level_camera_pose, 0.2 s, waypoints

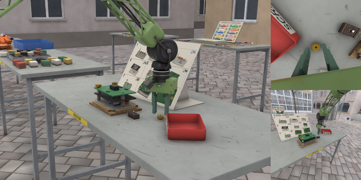R 95 374 1144, 0 100 0, -91 0 42, 37. Base. Camera 1245, 0 24 97, 100 0 0
R524593536500600500409500542037 B500500500

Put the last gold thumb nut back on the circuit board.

R524597536
